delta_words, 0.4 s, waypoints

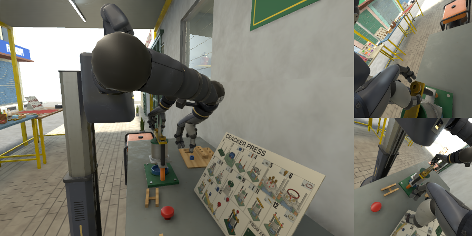R 35 215 625, 0 100 0, -56 0 83, 43, tips 14 18 124, 24 76 126, 6 76 125, -10 40 66, -21 39 60. L -105 233 985, 0 100 1, 85 0 -53, 44, tips 16 -18 124, 24 -78 125, 6 -76 125, -10 -40 61, -21 -40 56. Base. Camera 466, 0 17 98, 100 -1 0

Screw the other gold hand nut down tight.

R left 1 near 1 open 1t500500500i500500500m501501500r500500500l501500500 L left 1 down 1 near 1 ccw 1 close 7t499496500i499505500m500504500r500500505l500500503 B500500500
